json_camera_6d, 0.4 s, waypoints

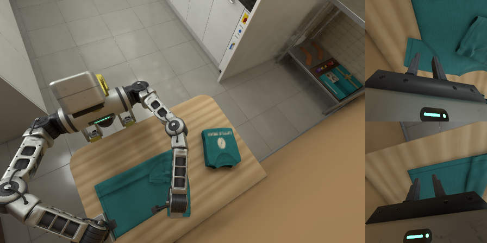R -309 446 754, -13 40 91, -50 -82 29, 31. L -41 374 820, -13 40 91, -5 -92 40, 30. Base. Camera 1768, 12 -41 -91
{"right": {"position": [-0.309, 0.446, 0.754], "rotation": [-0.857, 0.415, -0.304, -0.499, -0.816, 0.292], "gripper": 0.031}, "left": {"position": [-0.041, 0.374, 0.820], "rotation": [-0.991, -0.004, -0.137, -0.051, -0.916, 0.399], "gripper": 0.030}, "base": [0.000, 0.000, 0.000]}

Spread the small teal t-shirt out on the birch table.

{"right": {"position": [-0.309, 0.446, 0.754], "rotation": [-0.857, 0.415, -0.305, -0.499, -0.816, 0.292], "gripper": 0.031}, "left": {"position": [-0.041, 0.374, 0.820], "rotation": [-0.991, -0.005, -0.137, -0.051, -0.915, 0.400], "gripper": 0.030}, "base": [0.010, 0.000, 0.000]}
